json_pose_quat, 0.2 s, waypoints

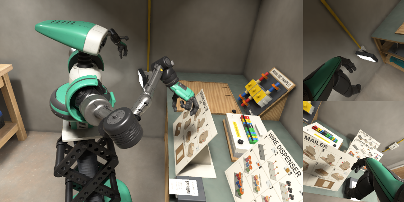R 405 -295 326, 1 0 -100, 83 -56 0, 55, tips 15 12 124, 24 82 125, 6 82 125, -10 41 66, -21 39 60. L 326 706 254, 2 0 -100, -63 -78 -1, 43, tips 15 -18 124, 24 -75 125, 6 -76 125, -10 -40 66, -21 -40 59. Base. Camera 24 -1030 826, 27 83 -49, 96 -29 3
{"right": {"position": [0.405, -0.295, 0.326], "rotation": [0.000, 0.882, 0.470, 0.004], "gripper": 0.055, "thumb": [0.015, 0.012, 0.124], "index": [0.024, 0.082, 0.125], "middle": [0.006, 0.082, 0.125], "ring": [-0.010, 0.041, 0.066], "little": [-0.021, 0.039, 0.060]}, "left": {"position": [0.326, 0.706, 0.254], "rotation": [0.002, -0.943, 0.332, -0.009], "gripper": 0.043, "thumb": [0.015, -0.018, 0.124], "index": [0.024, -0.075, 0.125], "middle": [0.006, -0.076, 0.125], "ring": [-0.010, -0.040, 0.066], "little": [-0.021, -0.040, 0.059]}, "base": [0.000, 0.000, 0.000]}

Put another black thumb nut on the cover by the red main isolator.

{"right": {"position": [0.406, -0.295, 0.326], "rotation": [-0.001, 0.884, 0.468, 0.005], "gripper": 0.056, "thumb": [0.015, 0.011, 0.124], "index": [0.024, 0.081, 0.125], "ring": [-0.010, 0.041, 0.065]}, "left": {"rotation": [0.000, -0.942, 0.335, -0.010], "gripper": 0.042, "thumb": [0.015, -0.018, 0.125], "index": [0.024, -0.076, 0.125], "middle": [0.006, -0.075, 0.125], "ring": [-0.010, -0.041, 0.067]}, "base": [0.002, 0.033, -0.128]}
